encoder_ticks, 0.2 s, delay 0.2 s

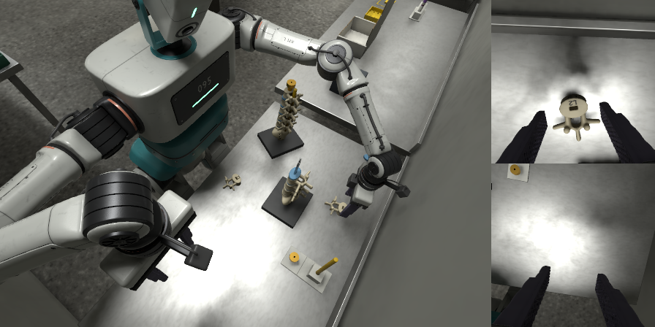R joints 131 70 -98 115 -63 111 48, 340 -329 364, 0 0 -100, 2 -100 0, 62. L joints 93 11 -123 51 115 -67 45, 601 142 65, 0 0 -100, 19 -98 0, 73. Torso joints 342. Base. Camera 495 -337 873, -28 43 -86, 82 58 2
3539,2846,932,3356,1327,3315,2590,62,3106,2173,645,2625,3351,1285,2560,73,342,0,0,2048

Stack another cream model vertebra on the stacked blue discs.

3539,2847,932,3357,1327,3315,2590,62,3053,2157,650,2581,3333,1308,2545,73,342,0,0,2048
